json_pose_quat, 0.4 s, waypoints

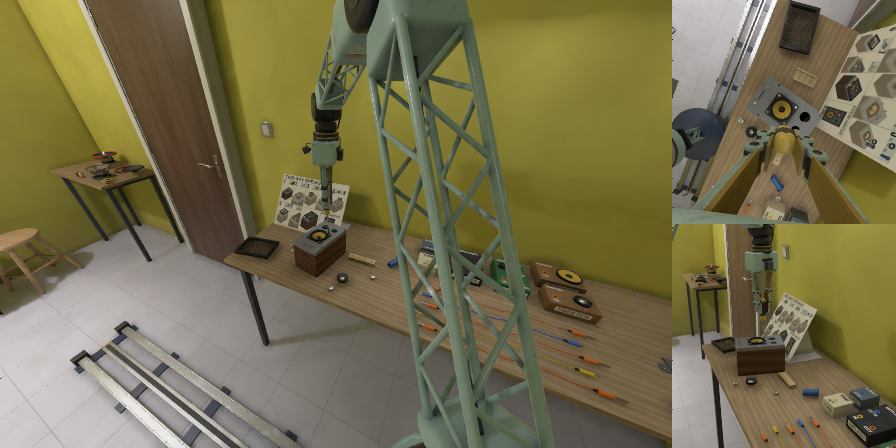R 826 -121 313, 0 0 -100, 84 -54 0, 30. Base. Head -24 32. Camera 62 174 722, 77 -34 -54, -40 -92 0
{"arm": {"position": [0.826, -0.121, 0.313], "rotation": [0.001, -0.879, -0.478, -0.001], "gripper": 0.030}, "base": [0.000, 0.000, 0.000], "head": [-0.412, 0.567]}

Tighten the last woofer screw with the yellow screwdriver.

{"arm": {"position": [0.823, -0.120, 0.314], "rotation": [0.001, -0.683, -0.731, -0.001], "gripper": 0.022}}
